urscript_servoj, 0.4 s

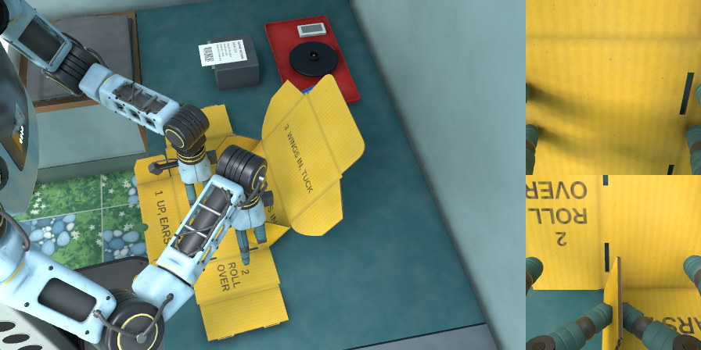R joints 28 21 -45 96 34 -100 -46, 440 -115 71, 1 0 -100, -1 100 0, 99, tips 18 -57 131, 19 57 131, -19 7 126, -19 -7 126. L joints 16 13 -50 96 20 -97 -40, 366 47 14, 0 0 -100, 0 100 0, 112, tips 18 66 131, 19 -67 131, -19 -67 131, -19 66 131. Torso joints 773. Base. Camera 346 -615 1022, 14 54 -83, 97 -26 -1
servoj([0.4865, 0.3709, -0.7883, 1.6692, 0.5906, -1.7476, -0.7985]) # right
rq_move(30) # right
set_thumb([0.018, -0.057, 0.131]) # right
set_index([0.019, 0.057, 0.131]) # right
set_middle([-0.019, 0.007, 0.126]) # right
set_ring([-0.019, -0.007, 0.126]) # right
servoj([0.2768, 0.2187, -0.8645, 1.6786, 0.3498, -1.6901, -0.6953]) # left
rq_move(0) # left
set_thumb([0.018, 0.066, 0.131]) # left
set_index([0.019, -0.067, 0.131]) # left
set_middle([-0.019, -0.067, 0.131]) # left
set_ring([-0.019, 0.066, 0.131]) # left
set_torso([0.773])
set_base([0.000, 0.000, 0.0000])

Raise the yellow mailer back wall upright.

servoj([0.3803, 0.3994, -0.8331, 1.7100, 0.5438, -1.6733, -0.7589]) # right
set_thumb([0.018, -0.058, 0.131]) # right
set_middle([-0.019, -0.003, 0.120]) # right
set_ring([-0.019, 0.003, 0.120]) # right
servoj([0.2735, 0.2155, -0.8644, 1.6480, 0.3501, -1.6634, -0.6987]) # left
rq_move(23) # left
set_thumb([0.018, 0.060, 0.133]) # left
set_index([0.019, -0.063, 0.132]) # left
set_middle([-0.019, -0.063, 0.132]) # left
set_ring([-0.019, 0.060, 0.134]) # left
set_torso([0.772])
set_base([0.000, 0.000, 0.0001])
